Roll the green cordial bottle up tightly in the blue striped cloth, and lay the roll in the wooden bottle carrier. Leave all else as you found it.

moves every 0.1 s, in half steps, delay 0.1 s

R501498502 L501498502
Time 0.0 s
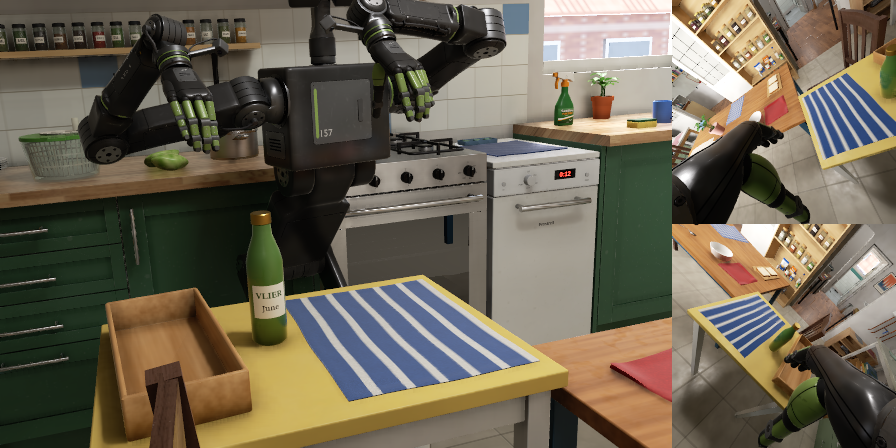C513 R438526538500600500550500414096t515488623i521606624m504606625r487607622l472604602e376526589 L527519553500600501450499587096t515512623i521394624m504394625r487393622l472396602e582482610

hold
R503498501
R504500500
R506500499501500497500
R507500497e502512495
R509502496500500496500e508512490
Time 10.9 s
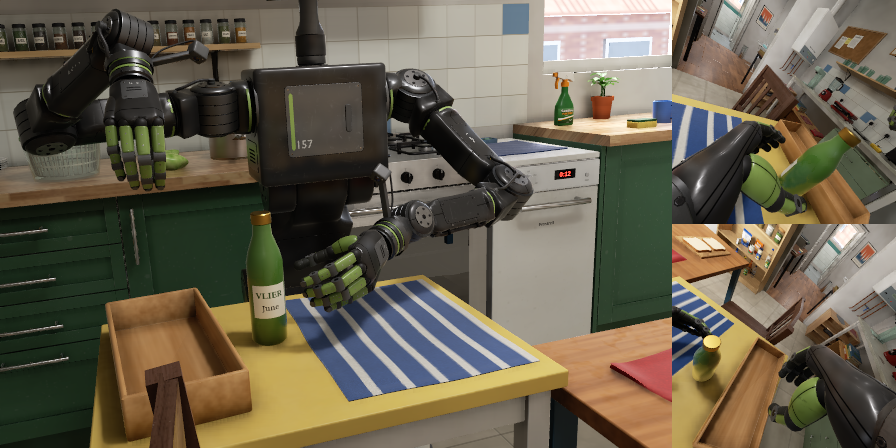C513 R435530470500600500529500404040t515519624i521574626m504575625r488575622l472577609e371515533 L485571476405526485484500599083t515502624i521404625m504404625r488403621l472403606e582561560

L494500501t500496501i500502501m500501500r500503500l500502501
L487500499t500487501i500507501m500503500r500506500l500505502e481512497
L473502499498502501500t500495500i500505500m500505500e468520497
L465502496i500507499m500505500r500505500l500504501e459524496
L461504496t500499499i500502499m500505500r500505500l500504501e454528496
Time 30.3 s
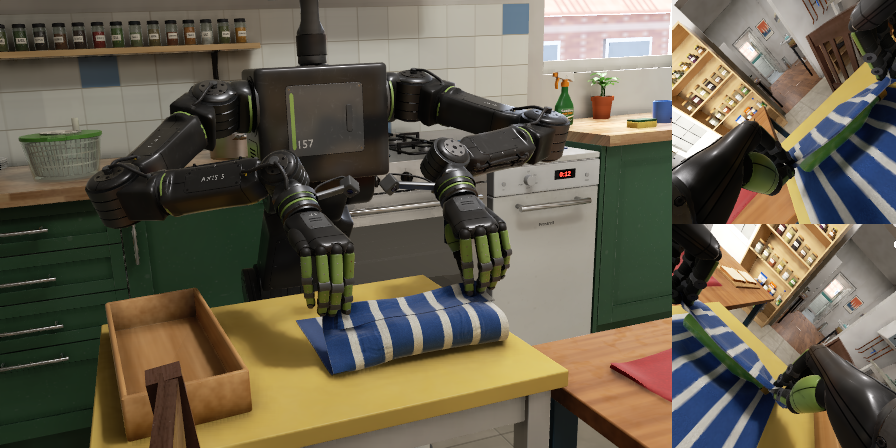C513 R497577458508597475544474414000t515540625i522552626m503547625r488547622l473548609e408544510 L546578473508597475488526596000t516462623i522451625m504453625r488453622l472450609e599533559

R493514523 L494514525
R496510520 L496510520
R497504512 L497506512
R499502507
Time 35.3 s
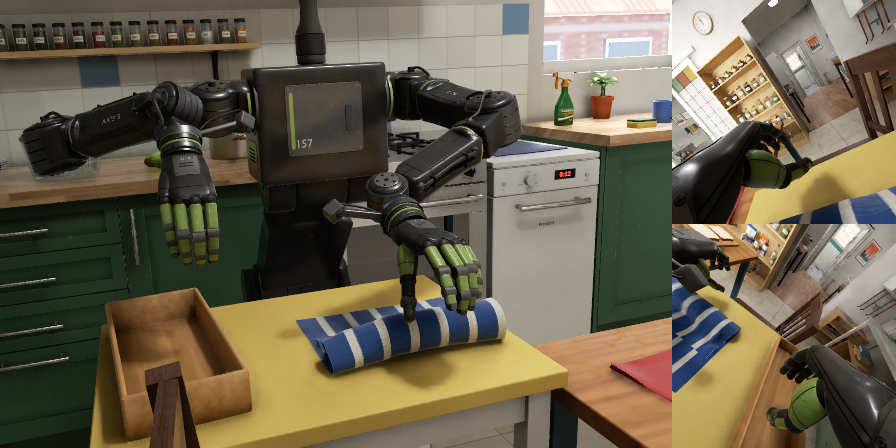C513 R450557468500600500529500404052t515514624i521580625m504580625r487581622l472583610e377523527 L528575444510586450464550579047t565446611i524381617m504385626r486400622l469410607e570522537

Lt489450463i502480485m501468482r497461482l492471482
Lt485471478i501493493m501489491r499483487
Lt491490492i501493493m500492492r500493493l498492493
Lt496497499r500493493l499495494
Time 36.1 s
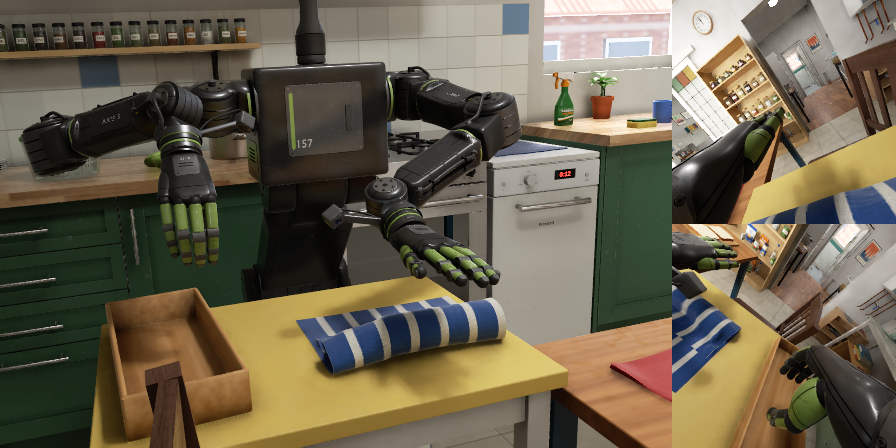C513 R450557468500600500529500404052t515514624i521580625m504580625r487581622l472583610e377523527 L528580446510586450464550579029t555396574i527356597m504347602r482356597l461381590e569523537

L494562520
L494562520l499496495
L496554515
L500544509
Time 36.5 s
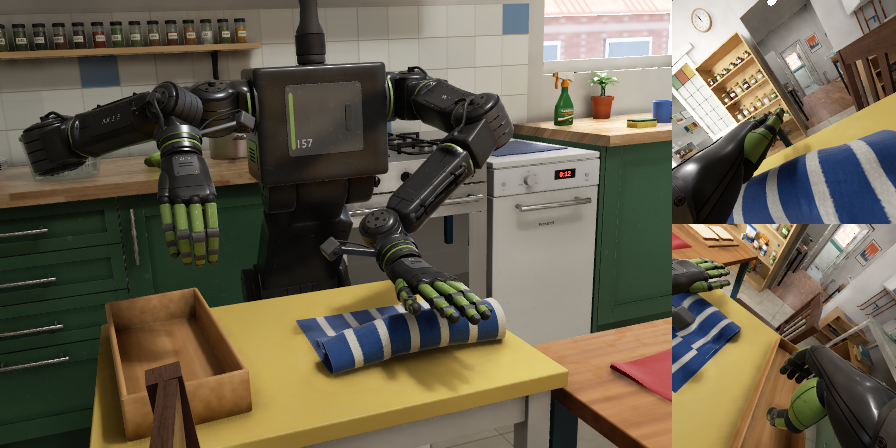C513 R450557468500600500529500404052t515514624i521580625m504580625r487581622l472583610e377523527 L526592449510586450464550579029t555396574i527356597m504347602r482355597l461380588e565524535

L501528502
L502518499
L506514489t501500500
L511510475l500501501
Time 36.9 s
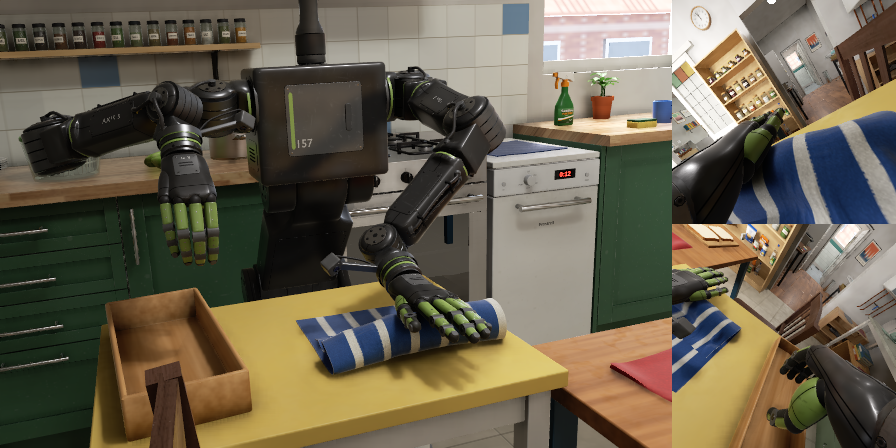C513 R450556468500600500529500404052t515514624i521580625m504580625r487581622l472583610e377523527 L527597448509586450464550579029t556396574i527356597m504347602r482355597l460379588e561525534

L516506462t499499500l500498497
L521506453t499500500
L522504451t499500500
L521502453t498499500
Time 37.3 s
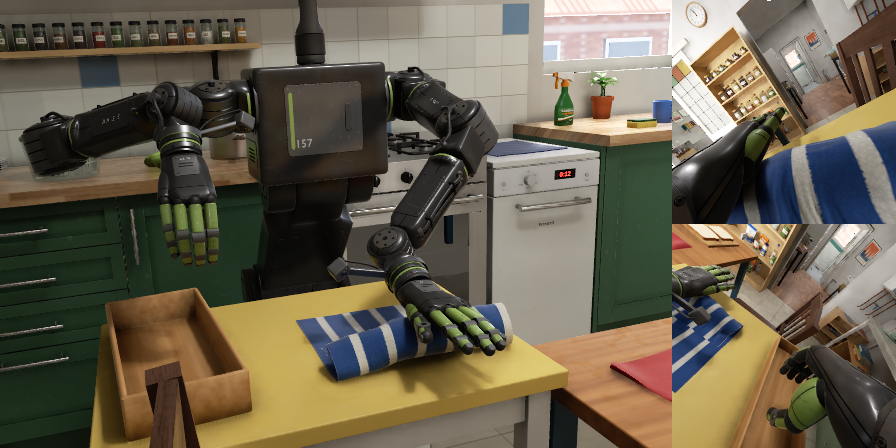C513 R450557468500600500529500404052t515514624i521580625m504580625r487581622l472583610e377524527 L530597438509587451464549579030t557397574i527356597m504347602r482355597l461380588e557527534

L515500469t498499500
L505498496t498499500
L494498525t501500500
L485500550
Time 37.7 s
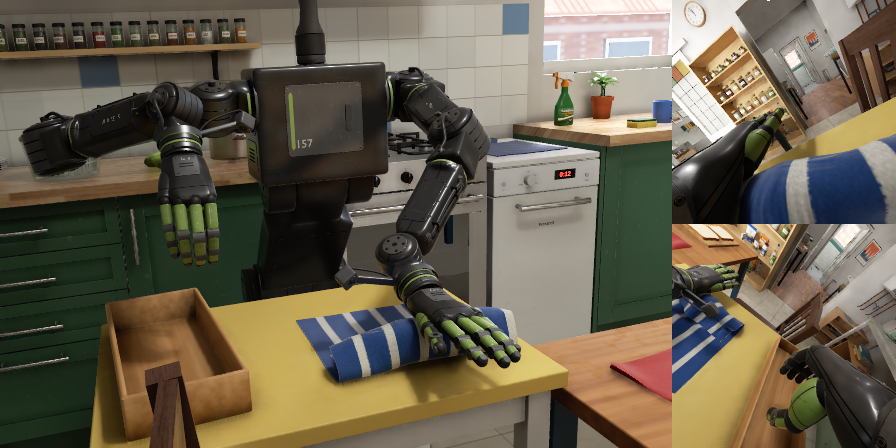C513 R450557468500600500529500404052t515514624i521580625m504580625r487581622l472583610e377523527 L531597435510586450464550579029t555396574i527356597m504347602r482355597l461379588e555529534

L479504564
L475508571
L475512571
L476510570
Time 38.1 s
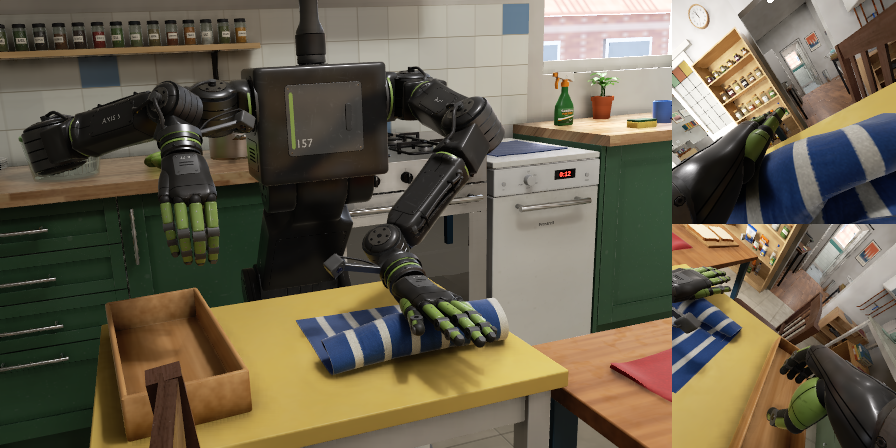C513 R450556468500600500529500404052t515514624i521580625m504580625r487581622l472583610e377523527 L526597449509586450464550579029t556396574i527356597m504347602r482355597l461379588e561524534

L477510572
L477510572
L475510572t500501501
L476510570
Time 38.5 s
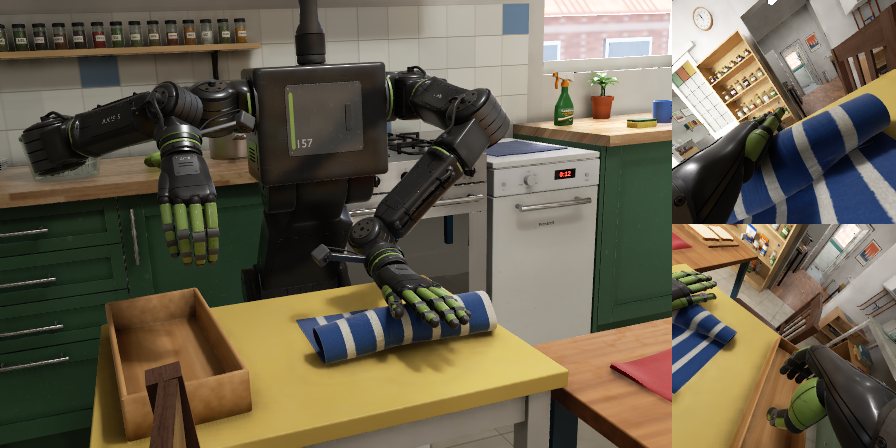C513 R450557468500600500529500404052t515514624i521580625m504580625r487581622l472583610e377524527 L522597463509586450464550579029t556396574i527356597m504347602r482355597l461379588e563522534

L478506569
L477506572t498500500l500501500
L475508572t498499500l499498497
L475510572t501500499l499500499
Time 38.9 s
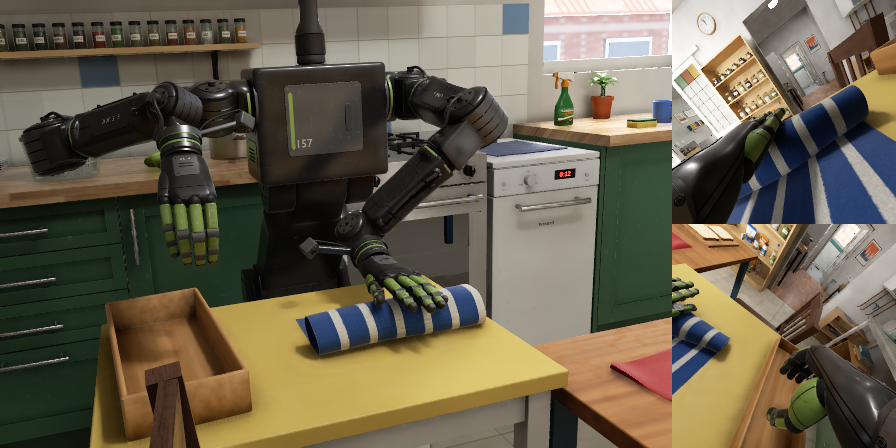C513 R450557468500600500529500404052t515514624i521580625m504580625r487581622l472583610e377524527 L516597479511585449465551578029t555396575i527356597m504347602r482355597l461378586e561521534

L478510567t501500500l498499497
L481510559l498500498
L486502546l498502501
L492492526l498503501
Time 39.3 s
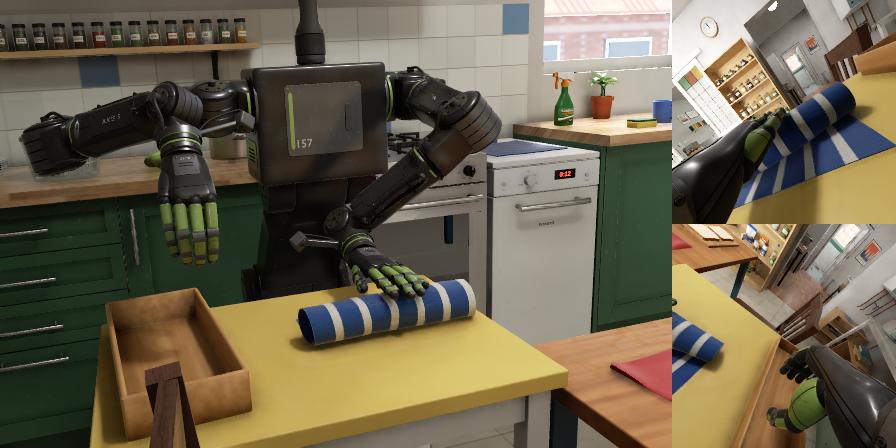C513 R450557468500600500529500404052t515514624i521580625m504580625r487581622l472583610e377524527 L512597491511585449465551578029t556396575i527356597m504347602r482355597l461375583e559523534

L502486499l497501499
L512482473l498500497
L522484446l500499499
L532492420l501501502
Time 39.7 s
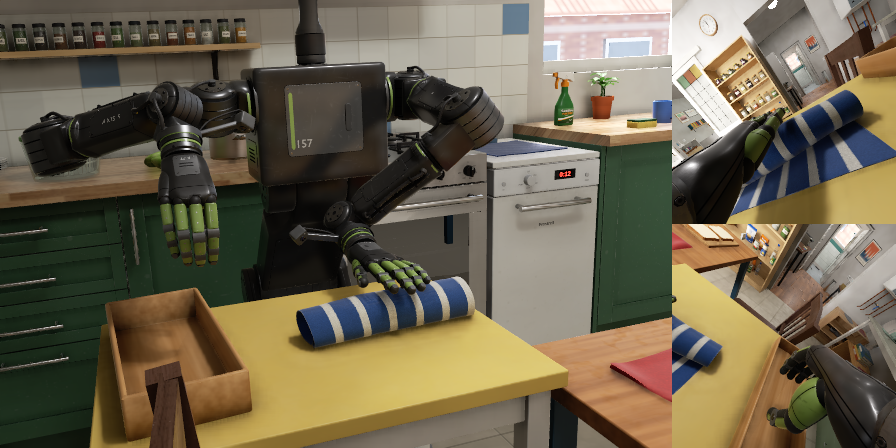C513 R450557468500600500529500404052t515514624i521580625m504580625r487581622l472583610e377524527 L514594486510586450464550579029t556396575i527356597m504347602r482355597l459376582e561520534

L537496407l502501503
L540498408l501501502
L533502422
L525510443
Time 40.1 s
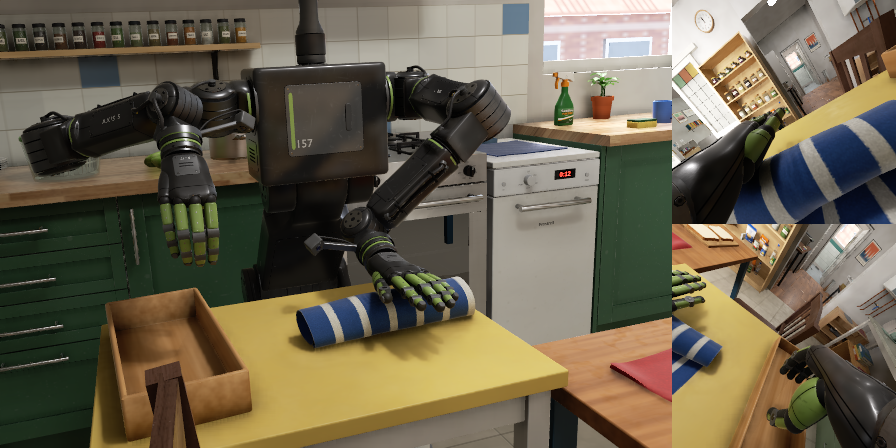C513 R450557468500600500529500404052t515514624i521580625m504580625r487581622l472583610e377523527 L521595466510586450464550579029t556396575i527356597m504347602r482355597l460377585e563518534

L513516470
L506516489
L500510500
L501512502
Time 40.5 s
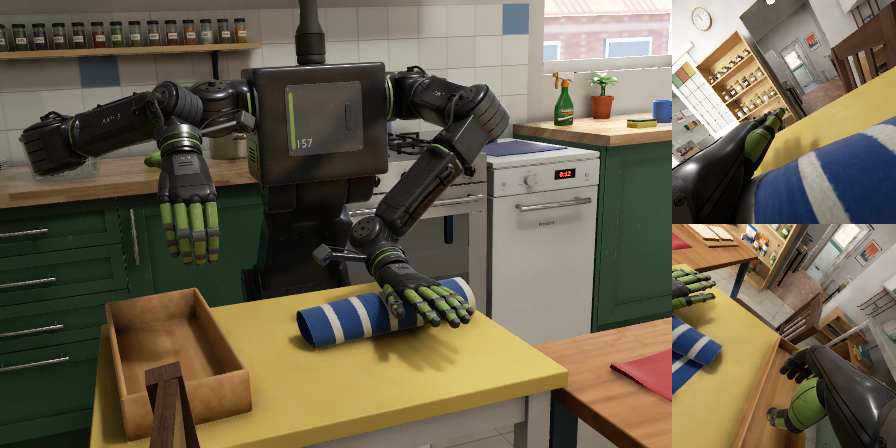C513 R450556468500600500529500404052t515514624i521580625m504580625r487581622l472583610e377523527 L523597461510587451464549579029t556396575i527356597m504347602r482355597l460377585e562520534

hold
hold
hold
L501508502
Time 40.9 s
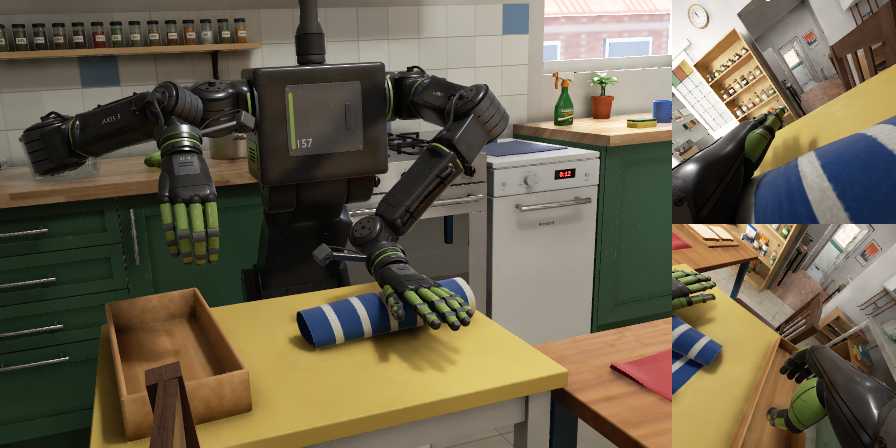C513 R450557468500600500529500404052t515514624i521580625m504580625r487581622l472583610e377524527 L523597461509587452464548580029t556396575i527356597m504347602r482355597l460377585e562520534

L500506509
L497504517
L492504530
L487502545
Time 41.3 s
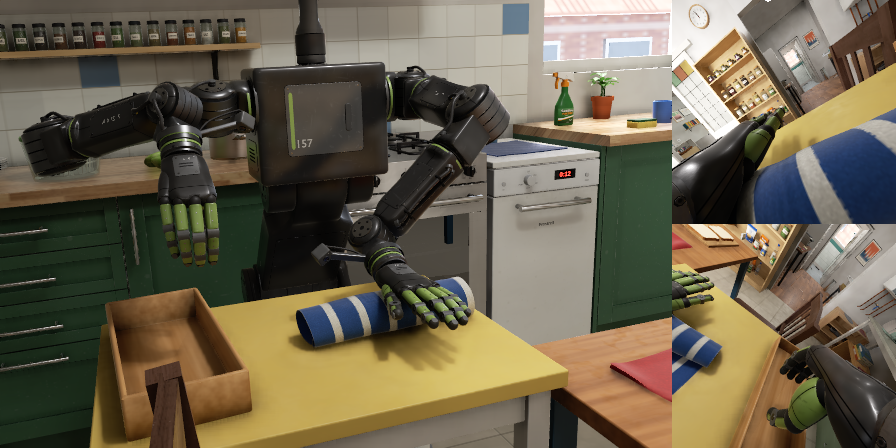C513 R450557468500600500529500404052t515514624i521580625m504580625r487581622l472583610e377524527 L522598464510587451464549579029t556396575i527356597m504347602r482355597l460377585e563520534

L484502558
L483506565
L482510567t499500500
L483512565
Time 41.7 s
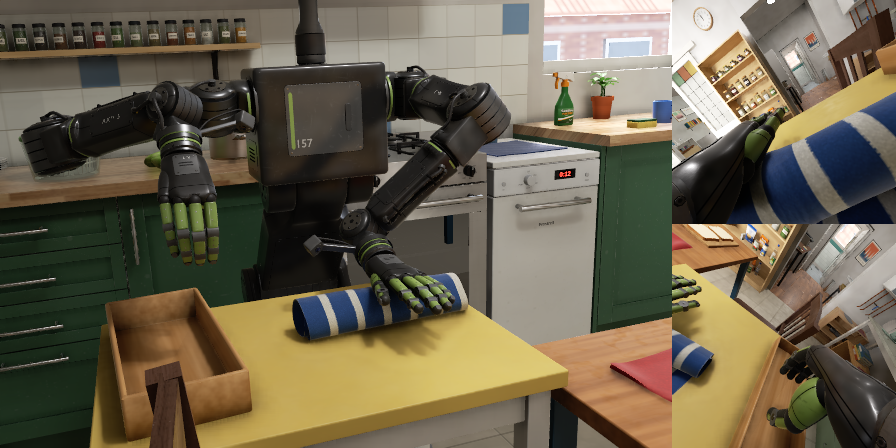C513 R450556468500600500529500404052t515514624i521580625m504580625r487581622l472583610e377523527 L518596477509587451463549579029t556396575i527356597m504347602r482355597l460377585e563519534

L485512564
L486510566
L486508566
L483506565
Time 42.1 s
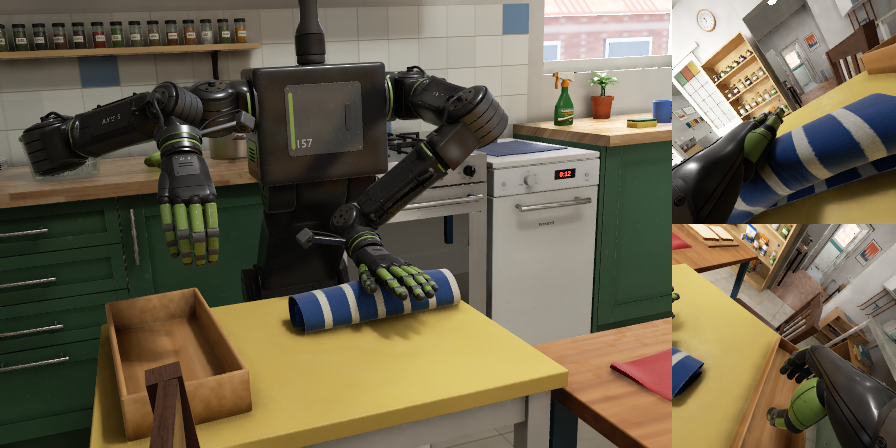C513 R450557468500600500529500404052t515514624i521580625m504580625r487581622l472583610e377524527 L514596490509586450463549579029t555396574i527356597m504347602r482355597l460377585e561521534

L483506565
L483506565
L484504562t500499500
L485504559
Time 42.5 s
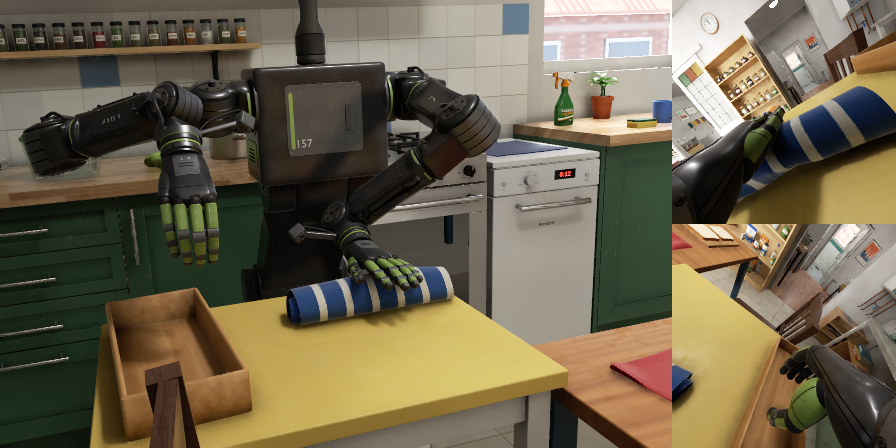C513 R450557468500600500529500404052t515514624i521580625m504580625r487581622l472583610e377524527 L510597503509586450464550579029t556396574i527356597m504347602r482355597l460377585e557525534

L487504550
L490502537t501500500
L496502521t500500501
L500502509
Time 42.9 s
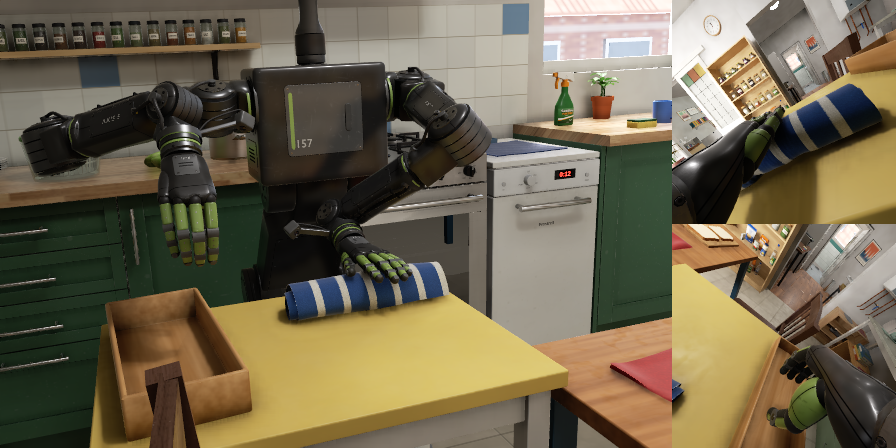C513 R450557468500600500529500404052t515514624i521580625m504580625r487581622l472583610e377524527 L508597510510586450464550579029t557396573i527356597m504347602r482355597l460377585e554528534

Lt501501501
Lt499501501
Lt499501502
hold
hold
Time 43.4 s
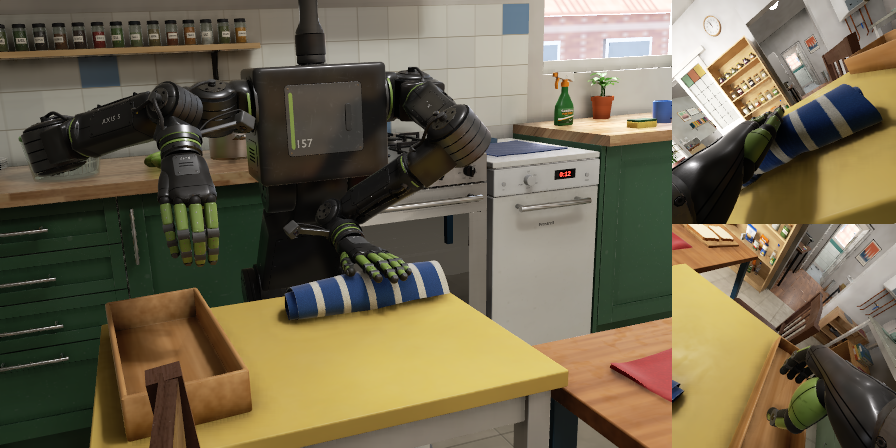C513 R450557468500600500529500404052t515514624i521580625m504580625r487581622l472583610e377524527 L508597510510586450464550579029t555396574i527356597m504347602r482355597l460377585e554528534

Rt500496500i500504500m500504500r500504500l500504500 L502500504
Rt500499500i500501500m500501500r500500499l500502500 L502498504
Rt500493500i500506500m500506500r500506500l501504500 L503490501
Rt500499500i500501500m500501500r500501500l501504499 L505480496l500500501e513494501
R507498506t500493500i500506500m500506500r500507500 L518466486503496501500e537486503
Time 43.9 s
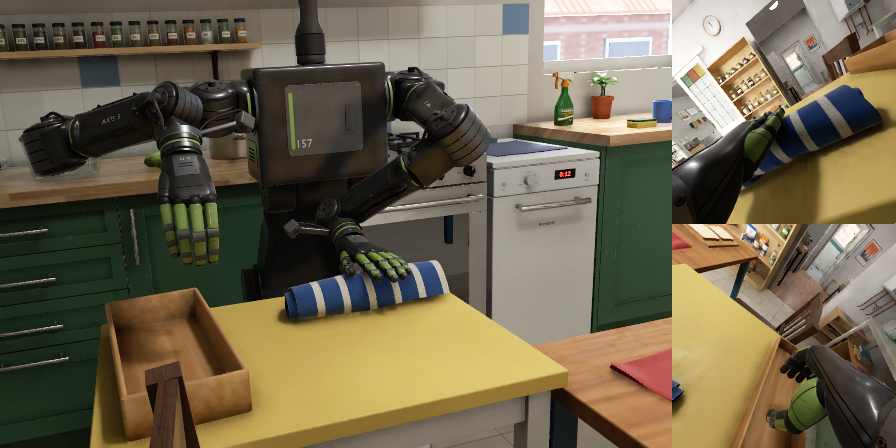C513 R450557468500600500529500404060t514509625i521584625m504585625r487585622l472587610e377524527 L508596510510586450464550579030t555397575i527356597m504347602r482355597l460377585e556527534

R516500512t501499500i500501500m500501500r500501500l500502499 L537456479505492502500t500499499e549472507
R537504525t501494500i500506500m500506500r500506500l499506498 L557452476509486505500
R558510537t500499500i500501500m500501500r500501500l499504499 L573454478514482507500
R577514549t500495500i500505500m500505500r500505500l499507498 L585454479517480508500t501500500
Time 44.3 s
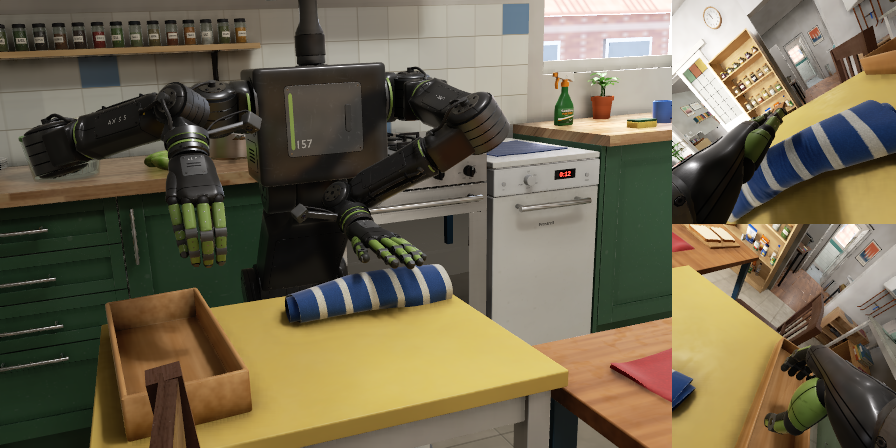C513 R456558471500600500529500404069t515505625i521589625m504589625r487590622l473589609e381526523 L517587506512589456457544578029t556396574i527356597m504347602r482355597l460377586e570519536

R584516555t500498500i500501500m500501500r500501500l500503499 L586456481516480506500e573434531
R586516556t500495500i500505500m500505500r500505500l500505498 L588458487515482504500t499500500l500500499e564428535
R586516556t500498500i500502500m500502500r500502500l500502499 L588458491512486503500t497499500e566440545
R587516557t500496500i500504500m500504500r500504500l500504498 L591460497510490502500l500501500e574452557
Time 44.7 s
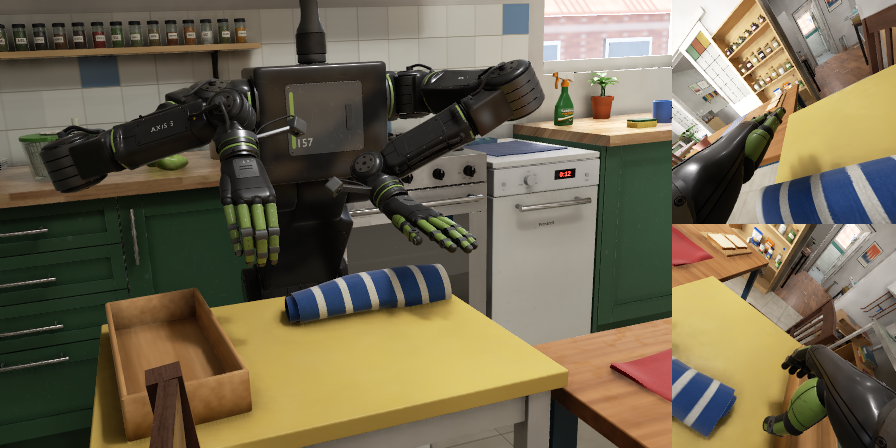C513 R474562482500600500529500404077t515501625i521593625m504593625r487593622l473594608e395533513 L537579502513594469444533576030t557397574i527356597m504347602r482355597l460378587e586505545

R586514556t500498500i500502500m500502500r500502500l500503499 L592460500509492500500t499500500l500501501e572456562
R586516556t500496500i500504500m500504500r500504500l499505498 L594462499511492500500l499498497
R588516555 L593462498510492502500t502501500l499497496
R582520551 L590464499510492502500t501500500
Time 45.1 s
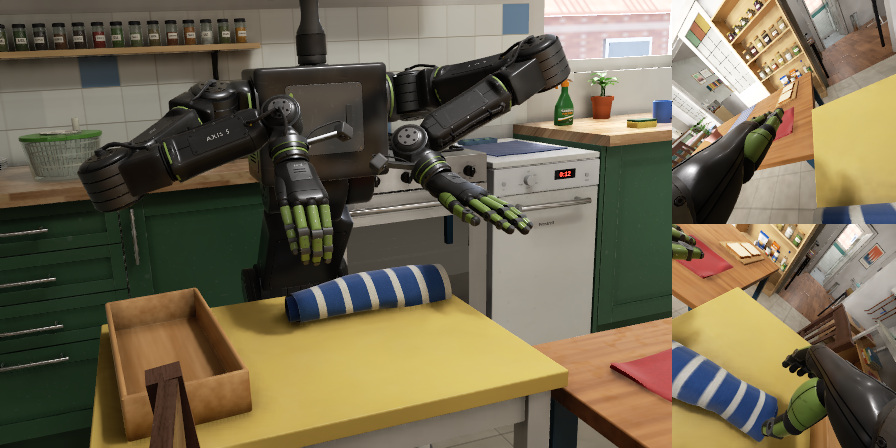C513 R491565493500600500529500404083t515498625i521596625m504596625r487596622l473596607e410537507 L554571501514596476439527575029t554396574i527356597m504347602r482355597l461381590e597498556

R576524547 L587464498509492500500
R565528537 L570470499506494499500
R555532524e556516499 L548478500504496500500
R540530515 L524488500
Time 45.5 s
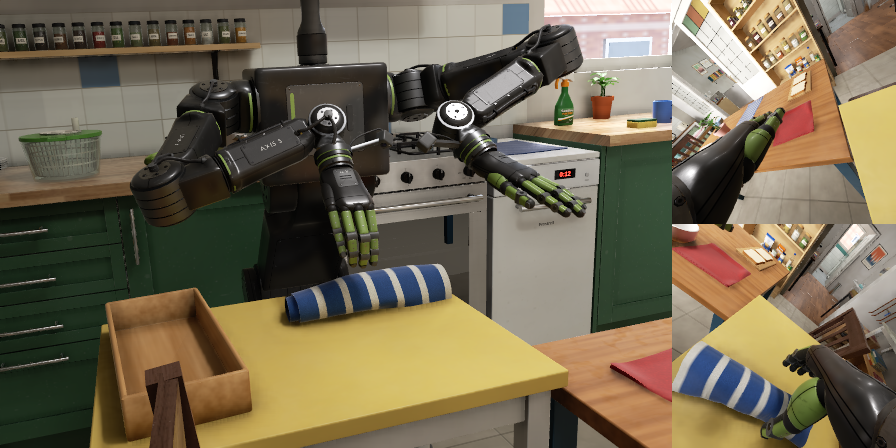C513 R509572503500600500529500404087t515496625i521598625m504597625r487598622l472598606e433543504 L574564501513598484435521573029t556396574i527356597m504347602r482355597l460380589e608493572

R524520509 L506494499
R510510507
R502504504
hold
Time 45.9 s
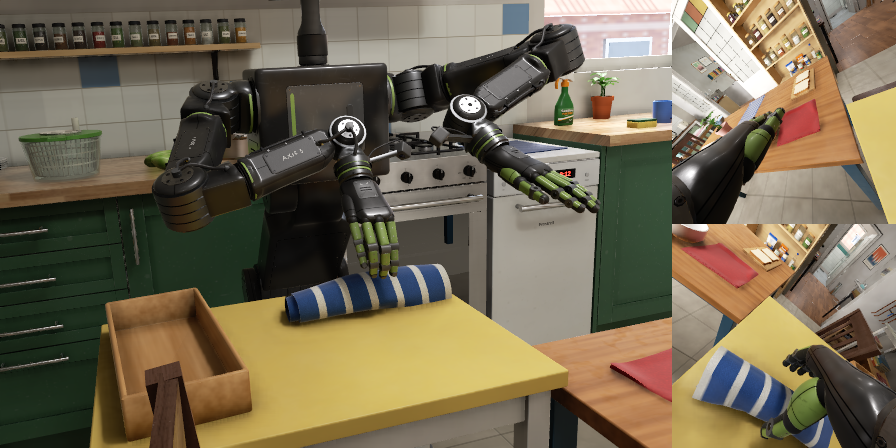C513 R514576505500600500529500404087t515496625i521598625m504597625r487598622l472598606e437545504 L576563501513598484435520573029t556396574i527356597m504347602r482355597l460380589e609493573

hold
hold
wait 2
R496496500 L496496502
hold
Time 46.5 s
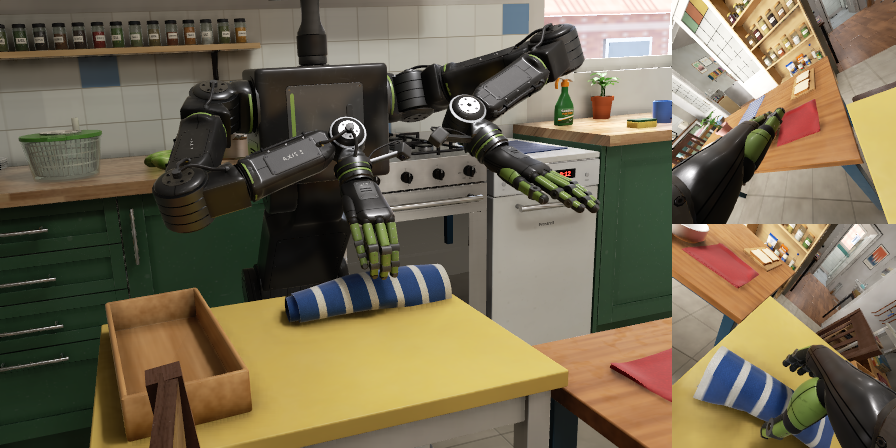C513 R514576505500600500529500404087t515496625i521598625m504597625r487598622l472598606e436545504 L576563501513598484435521573029t556396574i527356597m504347602r482355597l460380589e609493573

R496498500
L498498501
hold
Rr500498500l500499501
R499504503500498500500t500508501i500495501m500498500
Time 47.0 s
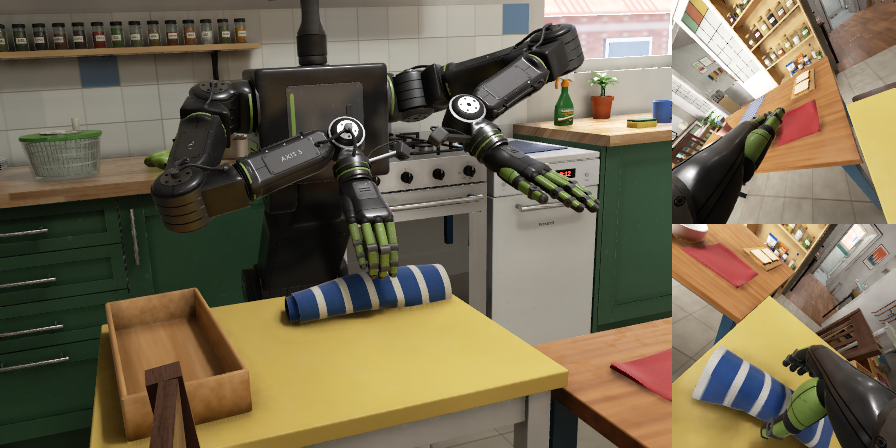C513 R514576504500600500529500404087t515496625i521598625m504597625r487598622l472598606e436545504 L576563501513598484435521573029t556396574i527356597m504347602r482355597l460380589e609493573

R500510504t500504500i500495500m500495500r500496500l500497501
R501520506500498500500l500498501
R501526508499496498500t500501499i500497499m500495500r500496500l500496502
R501530506t500502500i500497500r500496500
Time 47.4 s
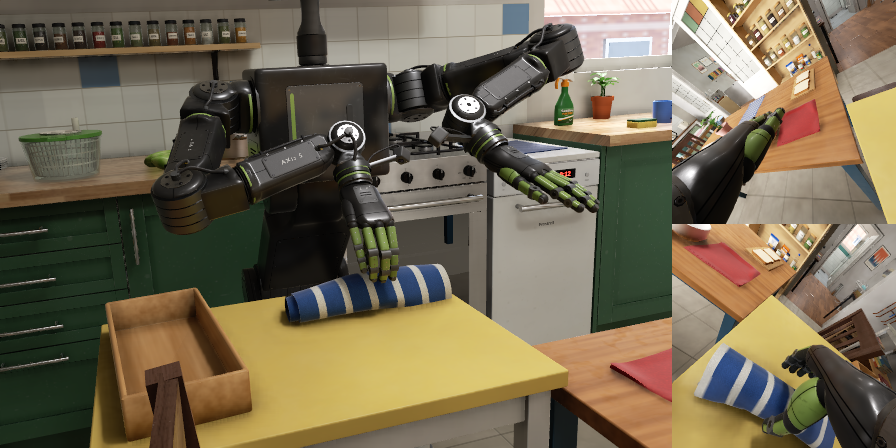C513 R515579505500600500531500405077t515500625i521592625m504593625r487594622l472595607e435547505 L576563501513598484435521573029t556396574i527356597m504347602r482355597l460380589e609493573

R497528503t500504500i500497500m500496500r500496500l500497501
R498528501t500504500i500497500m500499500
R499526503t500514500i500492500m500496500
R498518501t500504500i500497500m500498500r500493500l500495501
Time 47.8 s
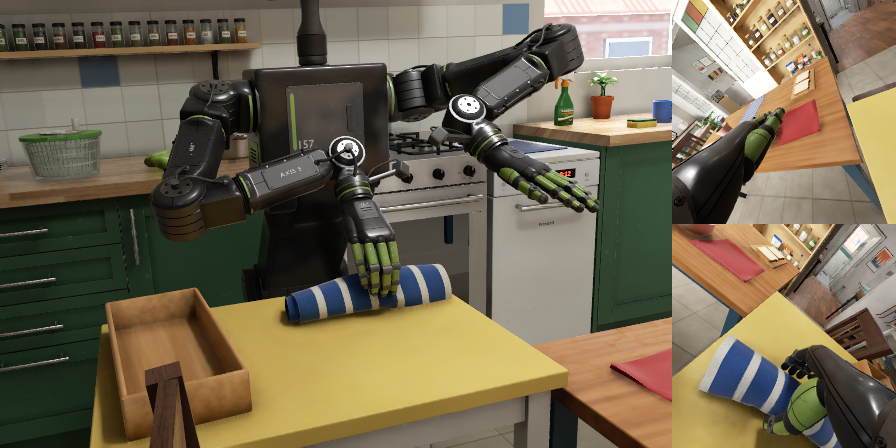C513 R515586506500600500532500405069t515505625i521588625m504589625r487590622l472591608e434551507 L576563501513598484435521573029t556396574i527356597m504347602r482355597l460380589e609493573

R498510501t500498500i500502500m500499500r500499500l500499500
Rm500501500l500501500
hold
Rt500506500i500492500m500493500r500492500l501493501
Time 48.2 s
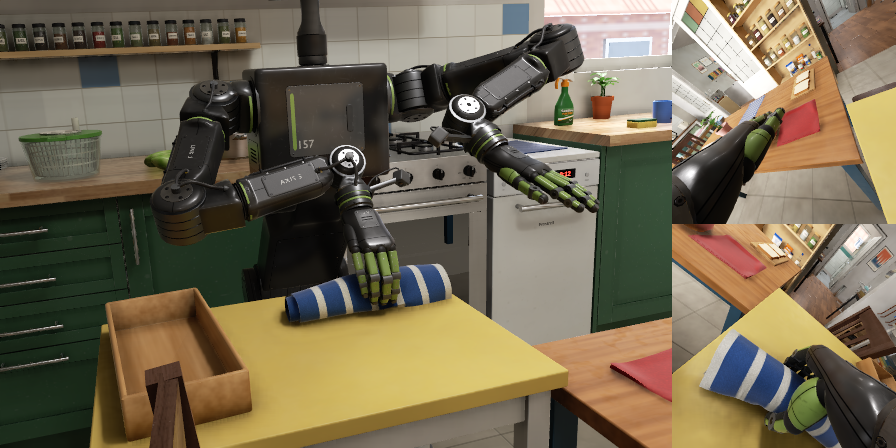C513 R515588506500600500532500405067t515506625i521588625m504588625r487588622l472591609e434551507 L576563501513598484435521573029t556396574i527356597m504347602r482355597l460380589e609493573

Rt500510500i500488500m500488500r500488500l501487501
Rt500510500i500488500m500488500r500488500l500489500
Rt500510500i500495500m500495500r500495500l500493499
Rt500498500i500495500m500494500r500494499l500497499
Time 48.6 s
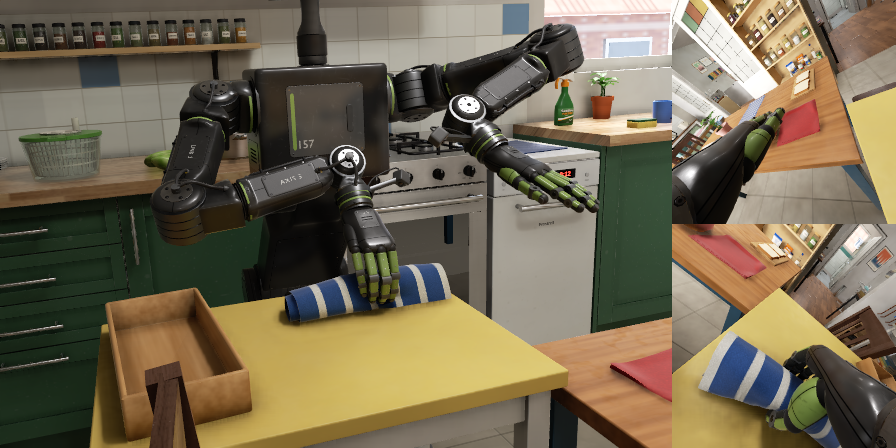C513 R515588506500600500532500405054t515510625i521578626m504579626r487579622l473578610e434551507 L576563501513598484435521573029t556396574i527356597m504347602r482355597l460380589e609493573

Ri500495500l500497500
Rt500497499i500494500m500494499l500498500
Rt500512499i500495499m500497499r501495500l500497500
Rt501532495i499486497m500493497l500497500
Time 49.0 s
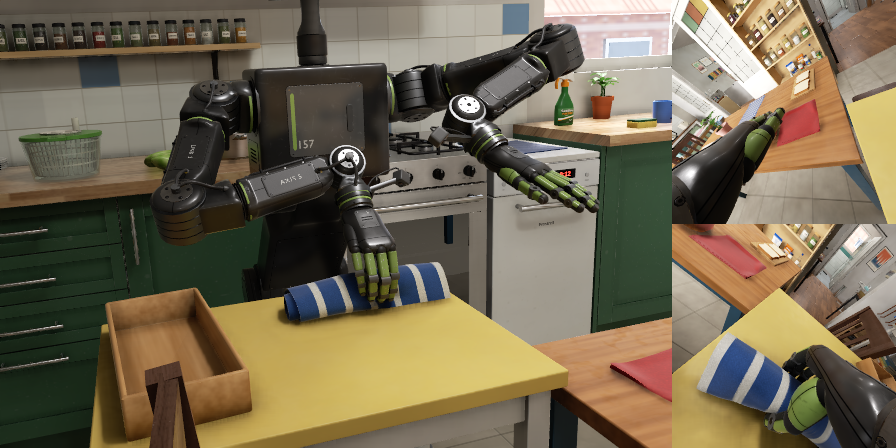C513 R515588506500600500532500405054t515506625i521574626m504575626r487575621l473575609e433551507 L576563501513598484435521573029t556396574i527356597m504347602r482355597l460380589e609493573

Rt503549488i499478494m501488496r500495500l500497500
Rt504551485i499475493m501486496r500494500l500497500
Rm501485496r500493498l500497500
Ri500474493r501492498l500496500
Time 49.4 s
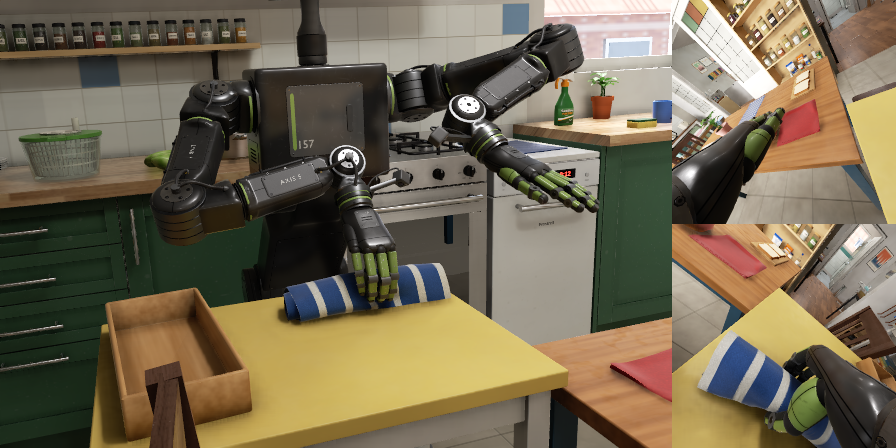C513 R515588506500600500532500405052t516509624i521575625m504575625r487575622l473573609e433551508 L576563501513598484435521573029t556396574i527356597m504347602r482355597l460380589e609493573

Rt503551484i500472492m500483495l500496500
Rt502549484r501493498l500495500
Rt501547487i499473493m500483496
R498492501t500542489i499476494m501485496r500495499
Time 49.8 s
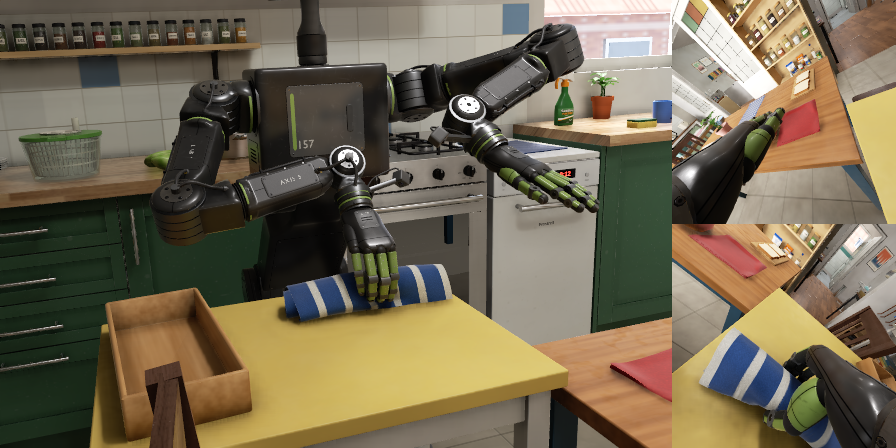C513 R515589506500600500532500405051t519509624i521576626m503575626r488573622l472571609e433551508 L576563501513598484435521573029t556396574i527356597m504347602r482355597l460380589e609493573

R496484500500502500500t499540491i500477495l500496500
R492468497500506500500t499537492i500478495m501486496r500496499e505482491
R488450492500508500500t498535494i500480496m501487497
R477438484498514501500t498532494i500481496m501488497
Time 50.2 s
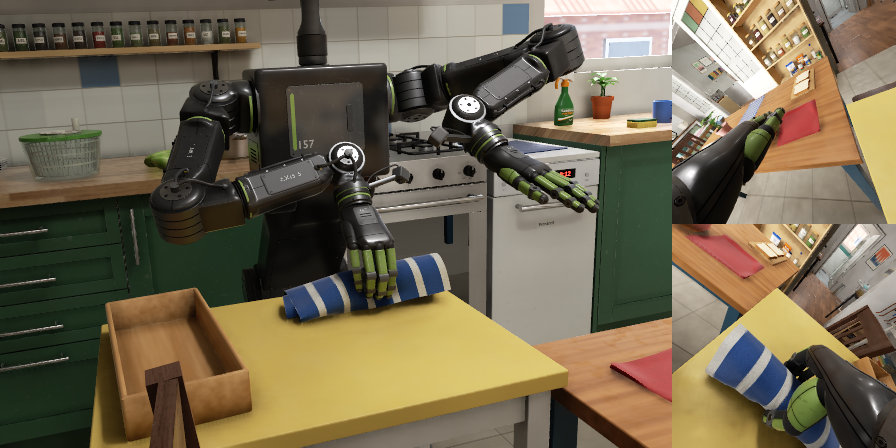C513 R514584505501600500529500404051t519509624i521575626m504574626r487573622l472568610e434548506 L576563501513598484435521573029t556396574i527356597m504347602r482355597l460380589e609493573

R465432476501522502500t498530495i500482497r501497499e494456481
R455434468501530502500i500484497e483430472
R447438460500534500500t498531495i499483496e471416474
R441450456500536500500t498532495e463416481
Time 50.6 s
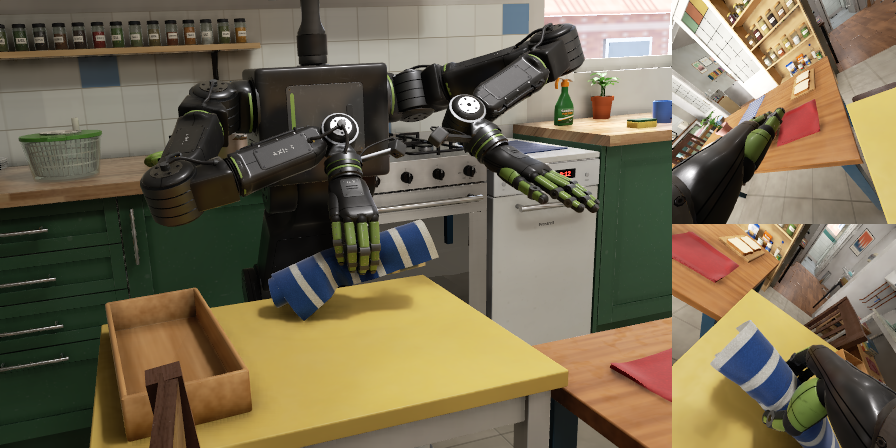C513 R506571499500600500511500401051t519509624i521574626m504574627r488573621l472567609e430535501 L576563501513598484435521573029t556396574i527356597m504347602r482355597l460380589e609493573

R441464456501536502500t499533494i499482496m500487496e462426489
R441480456501536502500t499535493i500482496l500499500e461442496
R441488456499536503500t500537493i500481496m500486496e462448499
R441492456499536503500t500537492i500481495e466452502
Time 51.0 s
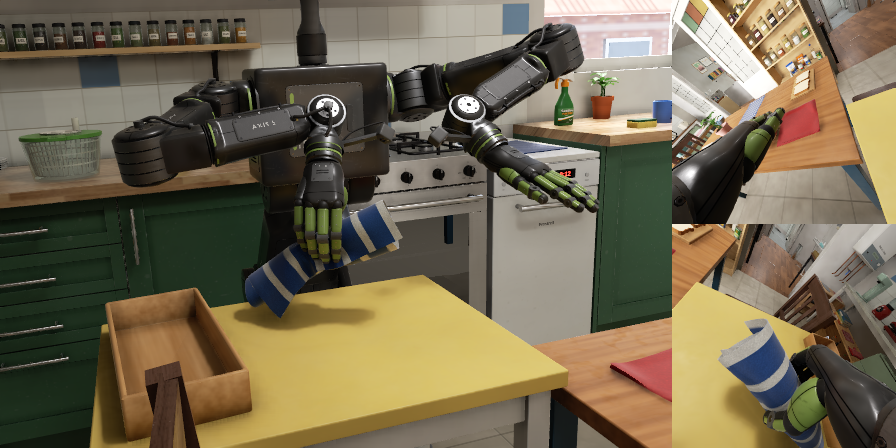C513 R495565490501600500487500401050t518509624i520573626m504574627r488573621l472567609e423524500 L576563501513598484435521573029t556396574i527356597m504347602r482355597l460380589e609493573

R441494456500536500500e469450505
R441496456500536500500t500536493e470452507 Le497496497
R441494456501536502500i500482496e473456508
R441492456501536502500t500535493m500487496e477458508 L498496501
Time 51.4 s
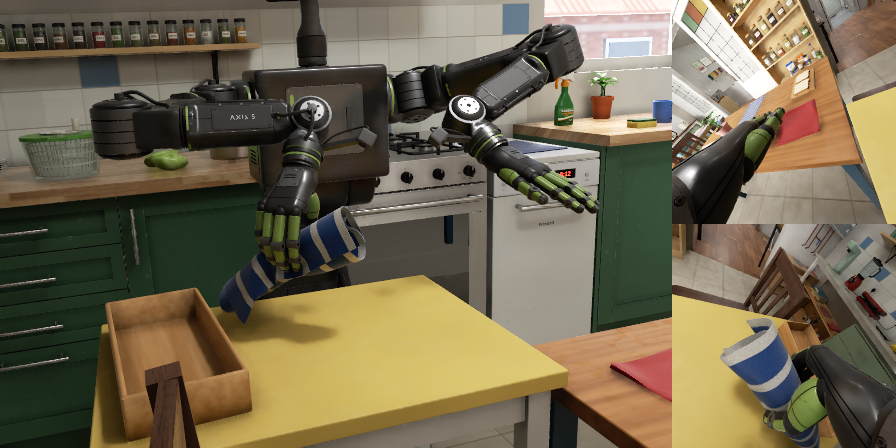C513 R480565479501600500457500410050t518509624i521573626m504574627r488573621l472566609e414512502 L576563501513598484435521573029t556396574i527356597m504347602r482355597l460380589e609492573

R441494456501536502500t500534494i500483496e482464508
R444494457498536501500t499533494e484482507
R441494456498536501500t499532494i499484496e485494507
R441494456501536502500t499531495e487498506
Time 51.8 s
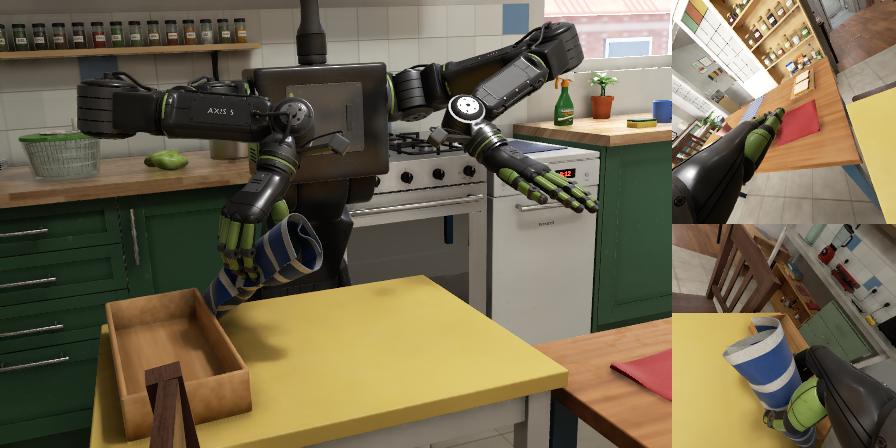C513 R467565469500600500434500425049t518509624i521572626m503574627r488573621l472566609e409507504 L576563501513598484435521573029t556396574i527356597m504347602r482355597l460380589e608493572

R441492456500536500500t499530495i499485497m501488496e491500504
R444496457500536500500t499531495
R444498457501534502500
R445506461499528503500i500484496r500498500
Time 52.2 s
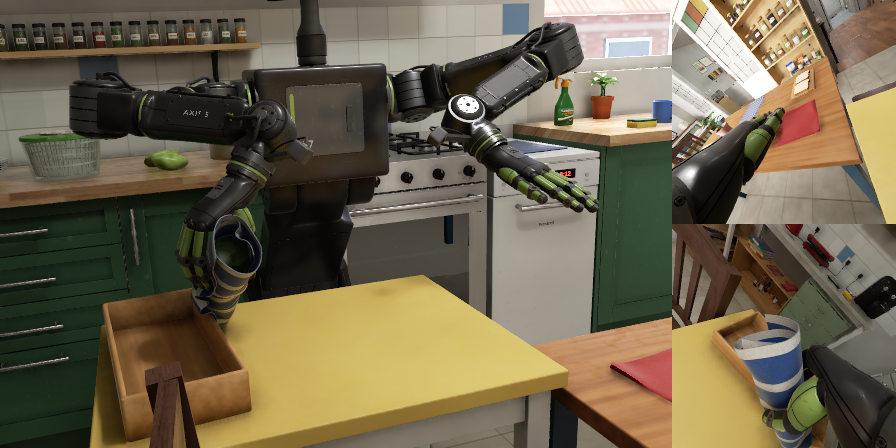C513 R455565459501600500416501446049t520509624i520573626m503574627r488572621l472566609e407508504 L576563501513598484435521573029t556396574i527356597m504347602r482355597l460380589e608493573

R449512464499524503500
R458516471498518501500r500498500
R472512482498510501500t497532494m501489497r500498500
R485504491498504501500t497533494r500497500
